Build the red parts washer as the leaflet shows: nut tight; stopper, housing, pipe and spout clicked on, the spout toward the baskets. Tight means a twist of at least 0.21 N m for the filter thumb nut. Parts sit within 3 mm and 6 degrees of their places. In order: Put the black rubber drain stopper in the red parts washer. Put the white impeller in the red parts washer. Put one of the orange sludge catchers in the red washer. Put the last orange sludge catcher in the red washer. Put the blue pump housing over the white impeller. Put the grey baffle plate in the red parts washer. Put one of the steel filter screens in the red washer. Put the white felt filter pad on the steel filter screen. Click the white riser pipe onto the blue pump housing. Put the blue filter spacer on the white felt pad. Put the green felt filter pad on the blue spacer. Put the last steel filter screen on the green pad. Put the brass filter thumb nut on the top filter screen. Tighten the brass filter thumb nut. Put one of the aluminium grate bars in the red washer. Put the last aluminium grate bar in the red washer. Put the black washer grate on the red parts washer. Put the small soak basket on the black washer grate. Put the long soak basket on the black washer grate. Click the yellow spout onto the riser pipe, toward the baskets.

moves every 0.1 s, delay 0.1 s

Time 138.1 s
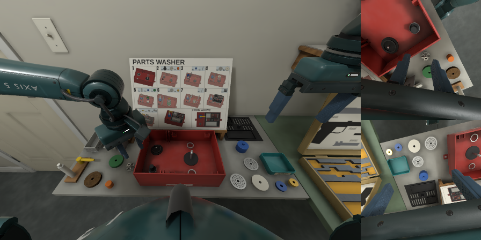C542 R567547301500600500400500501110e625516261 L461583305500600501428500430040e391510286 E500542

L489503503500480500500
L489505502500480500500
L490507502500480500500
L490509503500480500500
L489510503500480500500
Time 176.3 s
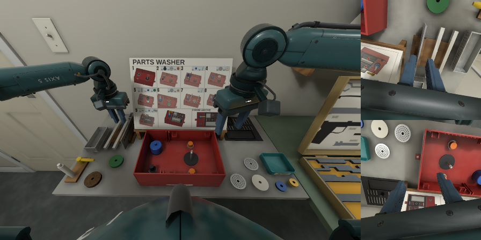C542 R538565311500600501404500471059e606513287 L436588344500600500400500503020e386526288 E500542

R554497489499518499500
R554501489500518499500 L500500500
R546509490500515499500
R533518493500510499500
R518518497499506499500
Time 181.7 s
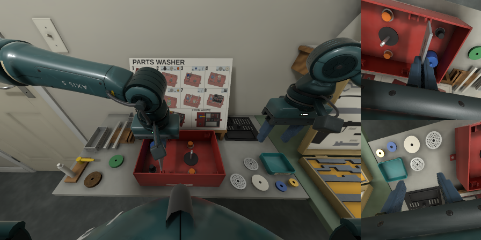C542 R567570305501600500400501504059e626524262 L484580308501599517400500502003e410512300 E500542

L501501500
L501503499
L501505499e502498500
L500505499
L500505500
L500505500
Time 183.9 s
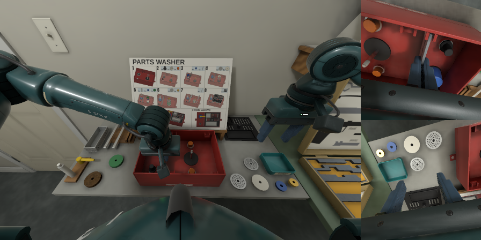C542 R567570305501600500400501504059e626524262 L485600308501598518400500502003e414522305 E500542

hold
R500500500500500500508 L500502500500500500517
hold
hold
hold
R499499499 L500497500
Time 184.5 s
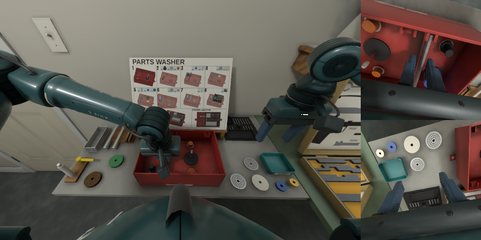C542 R567570305501600500400501504067e626524262 L485600307501598518400500503020e414522305 E500542

R494494495 L499485500
R488492490 L497470500499500500500
R482509485 L487460500e481477485
R479533483 L474457500497500500500
R480549484500500501500 L463460500496500500500
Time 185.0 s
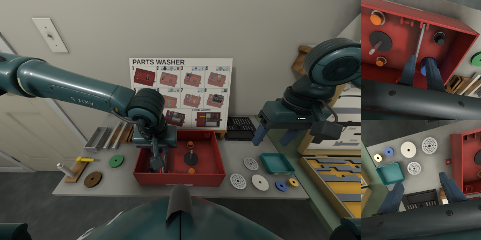C542 R561572300501600500400501504067e626523264 L481588308501599517400500502020e410517302 E500542

R484552487e496512511 L456465500496500500500
R488553490e497512511 L452470500496500500500
R491552493 L449473500495500501500
R495546496 L448477501495500501500
R498538498501499500500 L446481501495500501500e466510461
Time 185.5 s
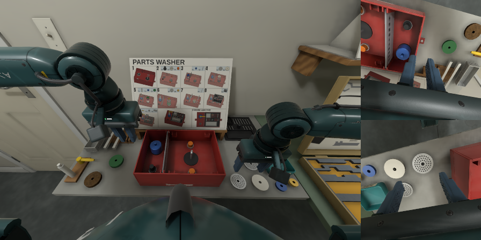C542 R554599295501600500400501504067e624529270 L458571308501600509400500502020e387514284 E500542

R499522499 L445487501494500500500e470513461
L446495501494500501500
L458509501496500501500
L473520501
L486517501499500501500
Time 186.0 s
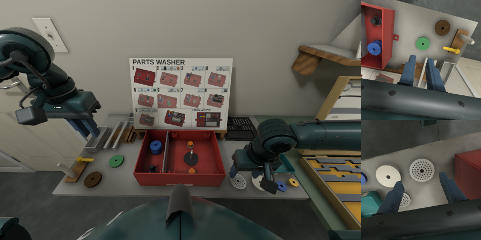C542 R554606295501600501400501503067e623534273 L433569308501600501400501503020e373522266 E500542

hold
hold
hold
R499508499499500501496
R497517498
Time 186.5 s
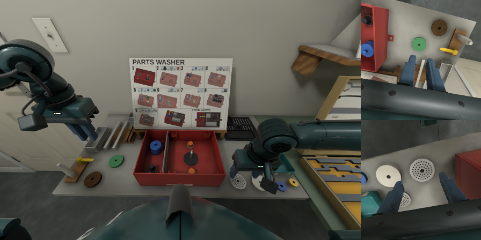C542 R554606295501600501400501503067e623533272 L431572309500600501400500503020e371524264 E500542

R498522498
R499522499
R500519499
R499514500
R500507500
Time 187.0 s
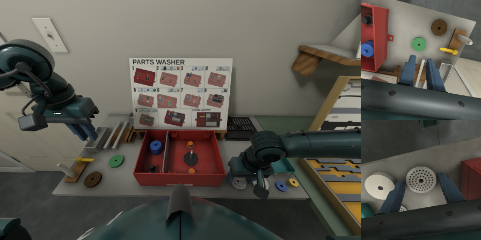C542 R553617294500600500400500503063e621538275 L431572309500600501400500502020e371524264 E500542

hold
hold
hold
R500500500500500500460
R500500500500500500460
R500500500500500500460
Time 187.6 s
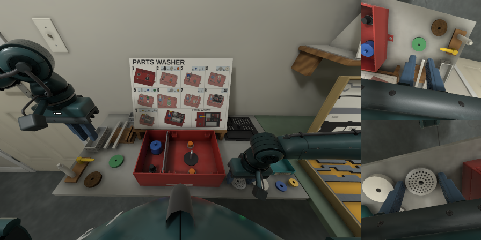C542 R553618294500600500400500503059e621539275 L431572309500600501400500502020e371524264 E500542

R500500500500500500490
R500494500500500500490
R500483500500500500490e500489498
R498469501
R496457502
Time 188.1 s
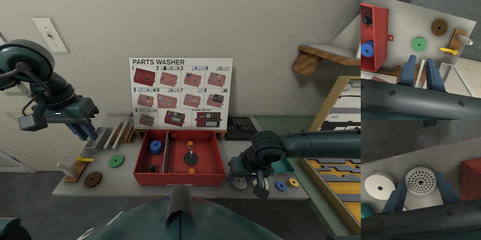C542 R553615294500600500400500503054e622537274 L431572309500600501400500502020e371524264 E500542

R492450504
R486447506
R479450510
R471454513e476470524
R463462517
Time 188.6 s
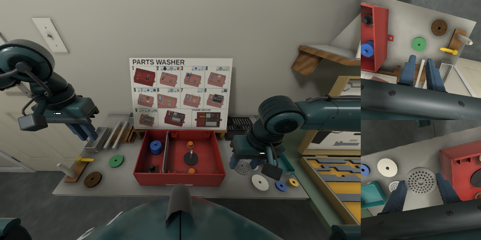C542 R548590297500600501400500503054e619526276 L431572309500600501400500502020e371524264 E500542

R456471520
R451484522
R450497523
R451510523
R456522521e456507527
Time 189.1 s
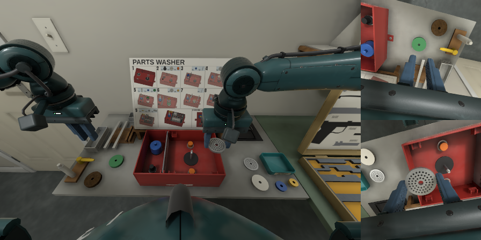C542 R526578307501600500400501503054e598516294 L431572309500600501400500502020e371524264 E500542

R466530516e466511520
R481531509e481512512
R492526504
R498516502
R500508501
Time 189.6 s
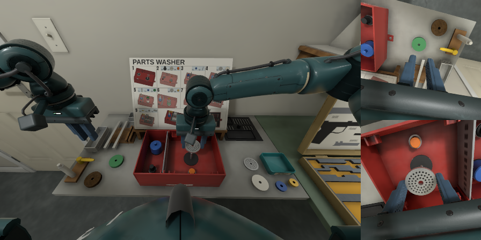C542 R511591314501600500400501503054e583521304 L431572309500600501400500503020e371524264 E500542

hold
hold
hold
R500503499
R500506498
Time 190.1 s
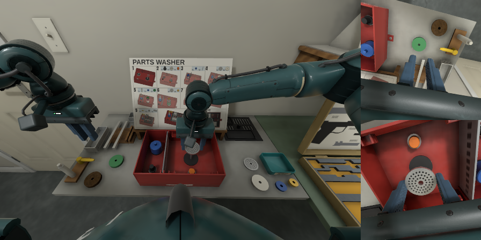C542 R511593315500600501400500503054e583522304 L431572309500600501400500503020e371524264 E500542

R500507498
R500506499
R500506500
R500507500
R500511500
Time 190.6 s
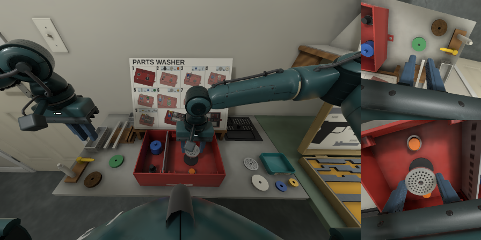C542 R511596314501600501400501503054e583523304 L431572309500600501400500502020e371524264 E500542

R500517500
R500523500
R500527500
R500524499
R501518499
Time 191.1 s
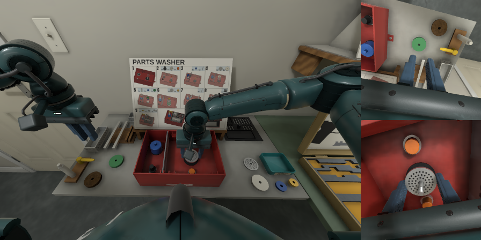C542 R511607314501600500400501503054e581529306 L431572309500600501400500502020e371524264 E500542

R500509499
hold
hold
R500503499499500500518
hold
hold
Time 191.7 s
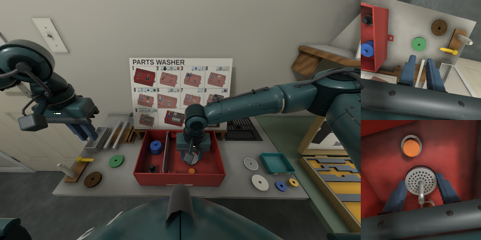C542 R511609314500600501400500503055e581531306 L431572309500600501400500502020e371524264 E500542

R503503500500501500500
R501498501
R500485500e503489498
R502471500e504481496
R509459497e511477492
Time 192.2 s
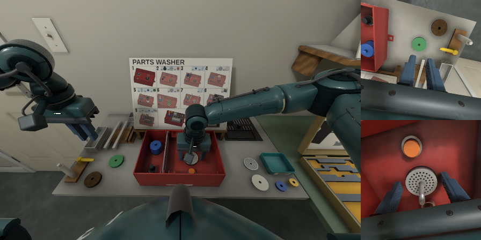C542 R511608314500600500400500504072e582530306 L431572309500600501400500502020e371524264 E500542

R517454494e521476487
R527458491e530478481
R536465488
R544474485
R549482483
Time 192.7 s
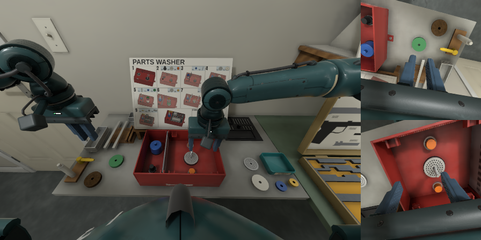C542 R522587310500600501400500504072e594519298 L431572309500600501400500502020e371524264 E500542

R551492483
R552499482
R552506482e541512454
R552512483500500498500
R550518483
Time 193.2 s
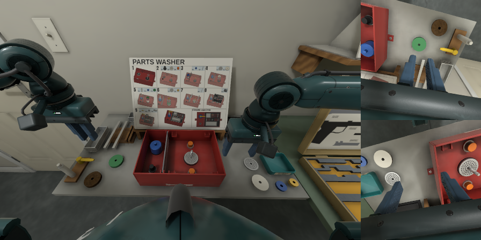C542 R547583301499600500400499504072e618522277 L431571309500600501400500502020e371524264 E500542

R548524483
R542532485
R535538487499500499500
R523538492
R512533496
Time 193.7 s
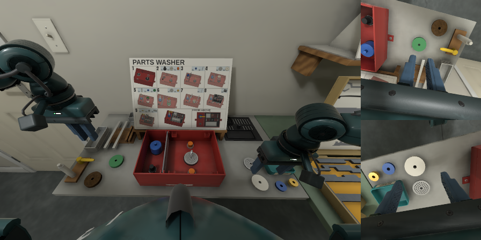C542 R569597292500600500400500504072e631535251 L431572309500600501400500502020e371525264 E500542

R504520499
hold
hold
hold
R500500500
R500502500
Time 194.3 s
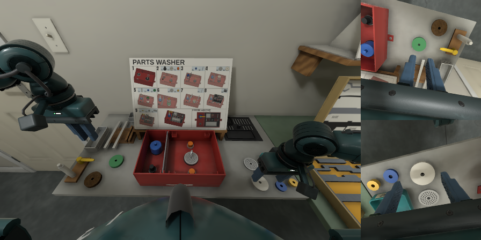C542 R573606291500600500400500504072e632538249 L431572309500600501400500502020e371524264 E500542

R499508502
R498516504
R497521503
R499521501
R500518500
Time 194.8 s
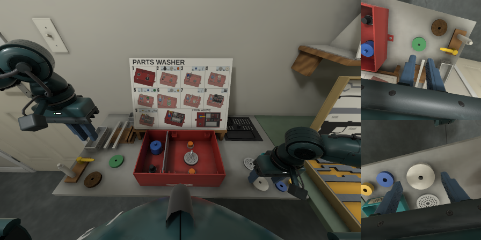C542 R572613292500600500400500504072e631538252 L431572309500600501400500502020e371524264 E500542

R500513500
R500507500
hold
hold
R500500500
R500500500500500500497
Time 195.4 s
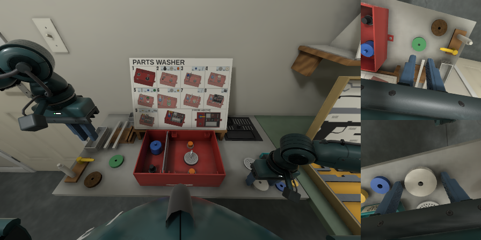C542 R572618292500600500400500504072e631539253 L431572309500600501400500503020e371524264 E500542

hold
R500500500500500500497
hold
R500500500500500500497
hold
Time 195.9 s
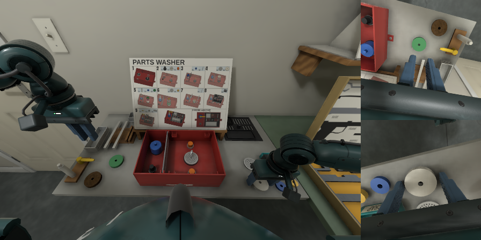C542 R572618292500600500400500504066e631539253 L431572309500600501400500502020e371524264 E500542

R500500500500500500497
hold
R500500500500500500497
hold
R500500500500500500497
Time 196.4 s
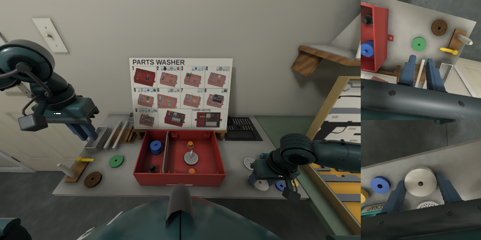C542 R572618292500600500400500504057e631539253 L431572309500600501400500502020e371524264 E500542

hold
R500498500
R499489500500500500497
R497478501e501492497 Le500500500
R490467504
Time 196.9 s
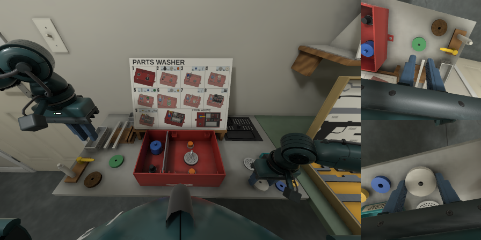C542 R572616292500600500400500504053e631539253 L431572309500600501400500502020e371524264 E500542

R482461506
R473459509500500500497
R465461512500500500496
R460465514e476475546
R457468515e472474546
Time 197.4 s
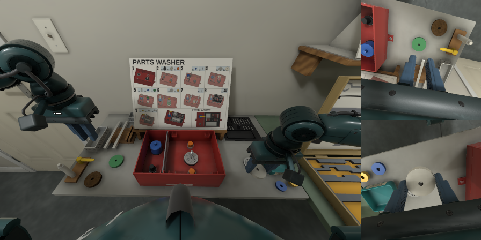C542 R561597296500600500400500504050e627532263 L431572309500600501400500502020e371524264 E500542

R454472515500500501500e467475544
R453476516e463477541
R452480516500500501497
R450483517500500501496
R449490517500500501508
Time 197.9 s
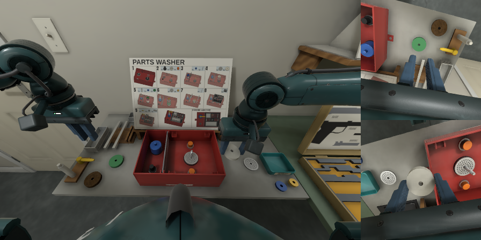C542 R538583305501600500400501504048e609519286 L431572309500600501400500502020e371524264 E500542

R449497517
R453509516500500501508e455498526
R461521514e462505521
R476528509
R490527504
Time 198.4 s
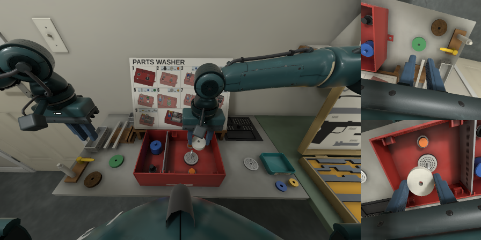C542 R514584313500600500400500504047e586517301 L431572309500600501400500502020e371524264 E500542

R498520501
R500512500
hold
R501502500
hold
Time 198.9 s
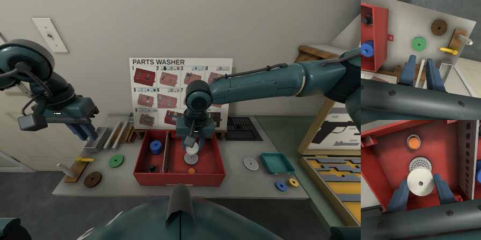C542 R511592314500600500400500504046e583521304 L431572309500600501400500503020e371524264 E500542

hold
R500502500
R500504500
R500505500
R500505500
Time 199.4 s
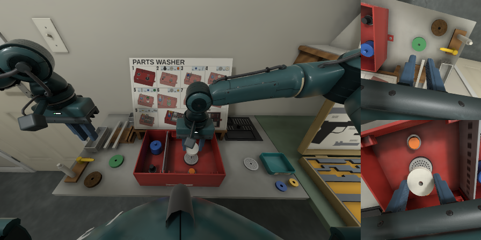C542 R511594314500600500400500504046e583522304 L431572309500600501400500502020e371524264 E500542

R500506500
R500507500
R500511500
R500516500
R500521500
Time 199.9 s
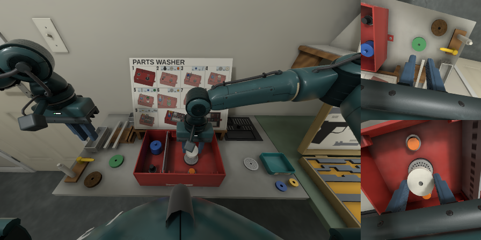C542 R511598314500600500400500504046e583524305 L431572309500600501400500502020e371524264 E500542

R500523500
R500522500500499500508
R501516500500499500508
R500509499500500500508
R500503500501500500508
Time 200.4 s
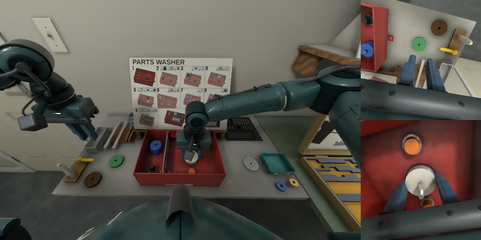C542 R511607315500600500400500503052e581530306 L431572309500600501400500502020e371524264 E500542

R500503500500500500508
R500503500500500501508
R500503500500500501508
R500503500500500500508
hold
R500503500500500500508
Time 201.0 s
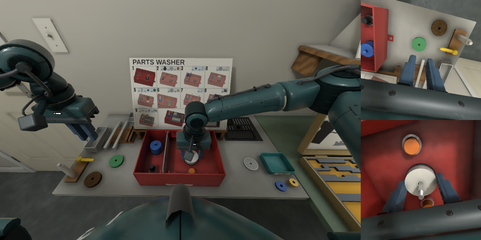C542 R511607315500600501400500503055e581530306 L431572309500600501400500502020e371524264 E500542

hold
R500503500500500500512 L500500500500500500513
hold
hold
L500500500
R500497500e499495500 L499498500
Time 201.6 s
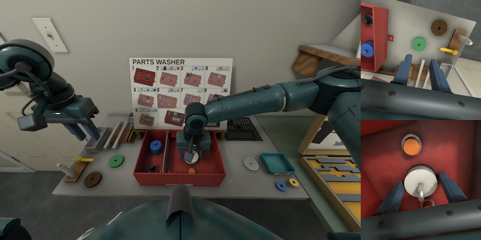C542 R511608315500600501400500503067e581530306 L431572309500600501400500502033e371524264 E500542

R501486500e502489498 L492489498
R503472500e506483495 L482481495
R510460498e513480491 L467486491
R518454497e522477486 L455499489
R527455496e530478481 L450514487
